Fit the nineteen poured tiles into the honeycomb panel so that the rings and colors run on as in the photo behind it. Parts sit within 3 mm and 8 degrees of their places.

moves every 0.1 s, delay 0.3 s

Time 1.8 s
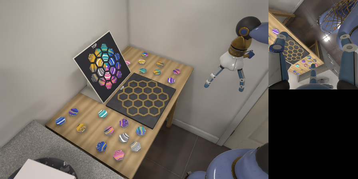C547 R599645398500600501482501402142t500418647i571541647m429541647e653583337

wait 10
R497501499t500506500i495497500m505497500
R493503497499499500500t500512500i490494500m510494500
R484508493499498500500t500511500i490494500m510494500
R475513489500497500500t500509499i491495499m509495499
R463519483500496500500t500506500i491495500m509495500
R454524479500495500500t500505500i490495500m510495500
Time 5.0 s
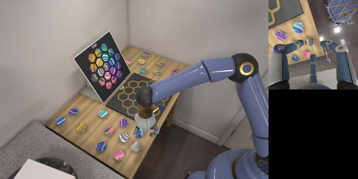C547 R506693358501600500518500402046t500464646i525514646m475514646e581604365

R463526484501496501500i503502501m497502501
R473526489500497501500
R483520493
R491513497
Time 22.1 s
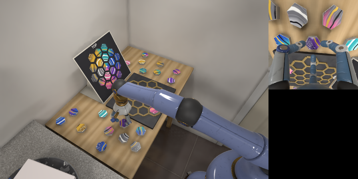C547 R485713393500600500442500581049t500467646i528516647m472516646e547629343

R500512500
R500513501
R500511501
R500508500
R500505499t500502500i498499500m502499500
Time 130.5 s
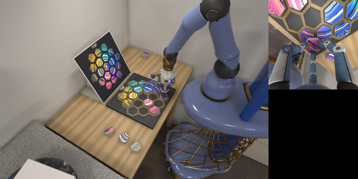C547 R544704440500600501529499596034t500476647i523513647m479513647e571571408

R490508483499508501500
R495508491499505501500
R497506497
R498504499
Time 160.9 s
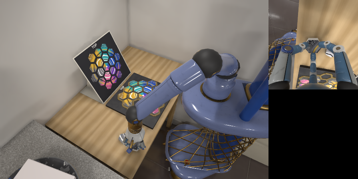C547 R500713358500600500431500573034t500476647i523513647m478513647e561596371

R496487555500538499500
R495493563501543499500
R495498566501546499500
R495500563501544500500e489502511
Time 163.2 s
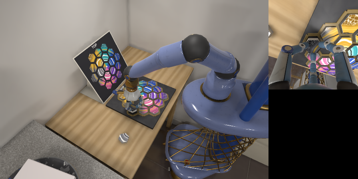C547 R496710413500600500551500586034t500476647i523513647m478513647e552595384

R500506500
R500504500t500507497i489494495m511494495
R500503500t500499499i497498498m503498498
Rt500494500i503502500m497502499
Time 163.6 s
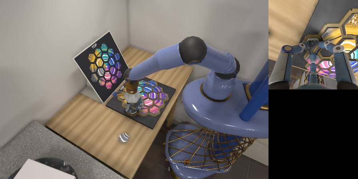C547 R497714413500600500551500586034t500477647i522513647m478513647e551596385

R500499500t500493500i504503500m496503499
R500495499t500493501m496503500
R500491499
R499488498500499500500t500499500i501500500m499500500
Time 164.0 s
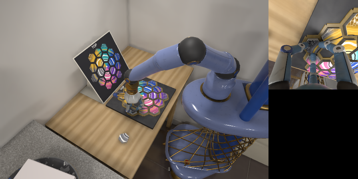C547 R497714413500600500551500586037t500474646i523513646m477513646e550596385

R498486495500497500500t500501500
R496486486500493500500
R494488476500489500500t500498500i502501500m498501500
R490494465500484500500t500498500
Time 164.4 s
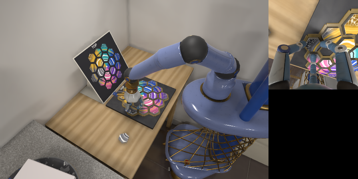C547 R496710411500600500549500587045t500469647i526515647m474515646e553594384

R488498457500479500500
R486500451499476500500
R486500448499476500500
R486500451500477500500
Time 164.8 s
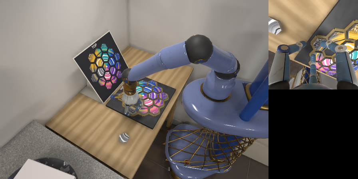C547 R493707400500600500533500594048t500468647i528516647m472516646e555594380

R488501456500479500500
R491508465499484500500e497515488
R493514476499489501500
R495514485499493501500
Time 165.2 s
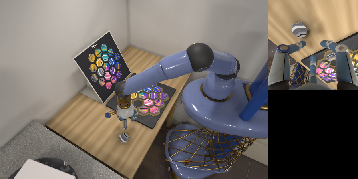C547 R487707380500600501499499600049t500468647i528516647m472516646e555599375

R497509492499496500500
R499504497499498500500
hold
hold
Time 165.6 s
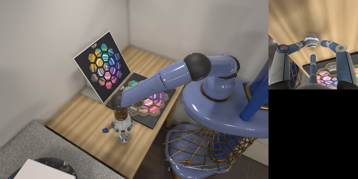C547 R484712370500600500484500599049t500468647i528516647m472516646e553605372

hold
R500500500
R500501500
R501505500
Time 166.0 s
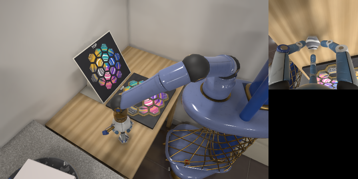C547 R484712370500600500483500599049t500468647i528516647m472516646e552605372

R501510500501500500500
R501512500
R500510500
R500507500
R500505500t500503500i497499500m502499500
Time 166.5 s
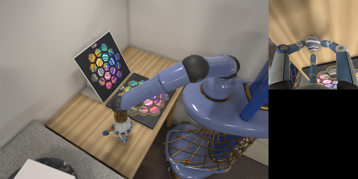C547 R484715370500600501483500599049t500468647i528516647m472516646e552607371

Rt500508500i493496500m507496500
Rt500512500i489494500m510495500
Rt500511500i490494500m510495500
Rt500503499i495497498m504498499
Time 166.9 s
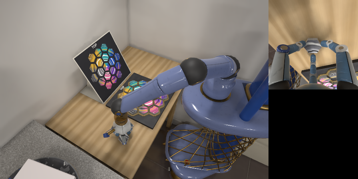C547 R484718370500600501483499599047t500469647i527516647m472516646e551608371

Rt500506497i491495496m509495496
Ri490494495m510494495
R500500500t500508497i489494495m512494495
R500498500t500509496i488493494m513493494
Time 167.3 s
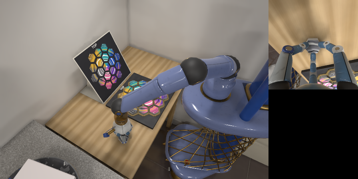C547 R484718370500600501483499599034t500476647i522513647m477513647e551608371

R500494500t500510496i487492494m514493494
R501489501t500511495i486492493m515492493
R502484503500499500500
R503480506
R505478515500497500500
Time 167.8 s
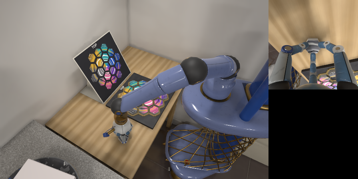C547 R484716370500600500483500599034t500476647i522512647m477513647e552607371

R508480525500496500500
R512484536500494500500
R516488545500492500500
R518493551500491499500
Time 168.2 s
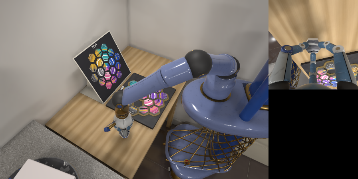C547 R487707376500600500479500598034t500476646i522513647m477513647e555599375

R519497554500490499500
R520500556500490499500e501484526
R520500556500490500500
R518499551501491500500
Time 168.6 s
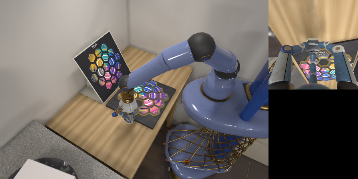C547 R494704396500600500467500594034t500476646i522513647m477513647e556589386

R515500545501492500500
R512503536501494499500
R509507526500496499500
R506508516
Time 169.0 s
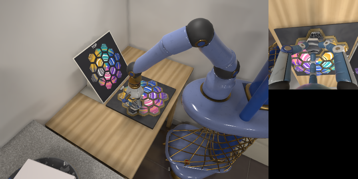C547 R502704419499600500454500589034t500476646i522513647m477513647e556584397

R503508509500499500500
R502506504501499500500
R501505501
R500503500
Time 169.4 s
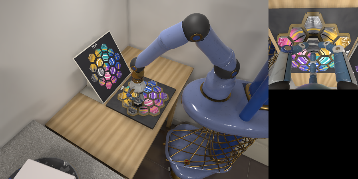C547 R505707425500600500451500587034t500476646i522513647m477513647e554584402

hold
hold
hold
R500507500501500500500
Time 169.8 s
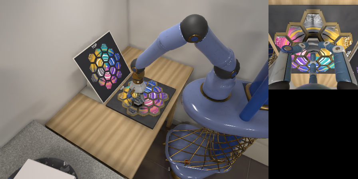C547 R505709426500600501451499587034t500476646i522513647m477513647e553585402

R500513500502500500500
R500513500
R500509500
R500507500
R500506500t500510496
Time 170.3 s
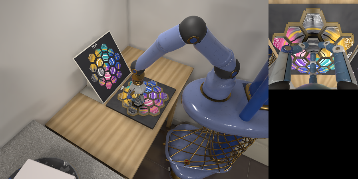C547 R505712426500600502451498587034t500476646i522513647m477513647e551587401

R500504500t500506497i490494495m511494495
Rt500499499i498499498m503499498
Rt500494501i504502500m498502500
R500501500t500494501i505503500m497503500
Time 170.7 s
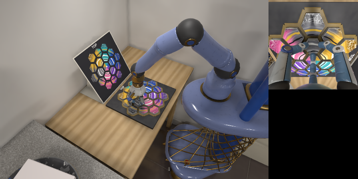C547 R505714426500600502451498587034t500476646i522513647m477513647e550588401

R500498500t500493501
R500494499t500493502
R500491500499500500500
R501489501497500501500t500497500i503502500m497502500
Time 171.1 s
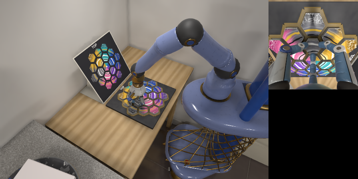C547 R505714426500600502451498587040t500473646i525514646m475514646e550588401

R504483502t500493499i507504500m493504500
R509474502t500488499i511507500m488507500
R515464503t500489500i511506500m489506500
R523459505500500499500i507504500
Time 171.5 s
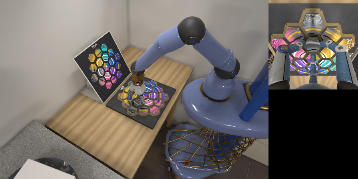C547 R505711426499600500451500587048t500467647i528516646m473516647e553585403

R531459508
R537463509
R540472509
R538480509
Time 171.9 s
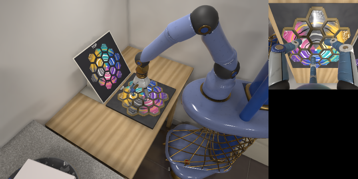C547 R514694428499600500451500587073t500455647i539522646m461522647e568573405

R532488508
R524494506
R515498504
R508499502
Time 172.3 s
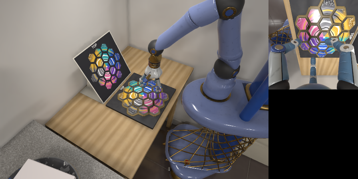C547 R528685431499600499451500587074t500455647i539522646m461523647e585565411

R504500501
hold
hold
hold
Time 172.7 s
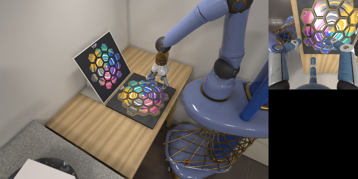C547 R534684432499600500451500587074t500455647i539522646m461523647e588563413

hold
hold
hold
hold
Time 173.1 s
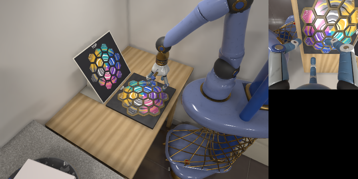C547 R534684432500600500451500587074t500455647i539522646m461523647e588563413

hold
hold
hold
hold
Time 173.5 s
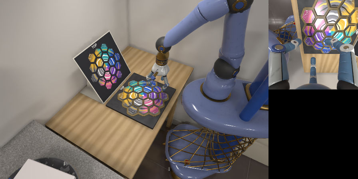C547 R534684432500600500451500587074t500455647i539522646m461523647e588563413

done
